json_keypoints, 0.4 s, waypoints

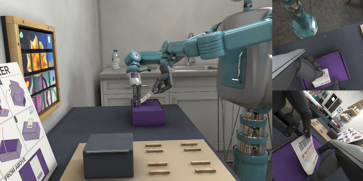R 601 -13 79, 1 2 -100, 14 99 3, 96, tips 16 -11 123, 21 105 124, 4 106 126. L 518 3 124, 78 32 -53, 53 9 84, 0, tips 15 -40 123, 17 -50 124, 6 -45 63. Base. Camera 782 998 322, -17 -97 -18, -98 18 -2
{"right": {"points": [599.7, -15.7, 198.5, 592.9, -70.2, 77.0, 609.5, 44.5, 80.0], "thumb": [15.6, -11.4, 123.0], "index": [21.0, 105.1, 124.4], "middle": [4.1, 105.6, 125.8]}, "left": {"points": [423.7, -35.8, 187.7, 523.2, 3.6, 132.5, 512.5, 1.8, 115.6], "thumb": [14.6, -39.8, 123.4], "index": [16.9, -49.9, 124.4], "middle": [6.4, -44.9, 63.0]}, "base": [0.0, 0.0, 0.000]}

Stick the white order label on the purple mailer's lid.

{"right": {"points": [600.3, -12.9, 191.2, 591.7, -70.4, 71.3, 608.7, 44.4, 71.1], "thumb": [15.7, -11.3, 123.0], "index": [20.9, 105.0, 124.4], "middle": [3.3, 109.5, 124.8]}, "left": {"points": [422.1, -35.0, 192.6, 526.5, 4.4, 147.3, 517.6, 2.3, 129.5], "thumb": [16.2, -50.7, 119.4], "index": [18.6, -39.9, 120.2], "middle": [6.4, -45.0, 63.0]}, "base": [0.0, 0.1, 0.000]}
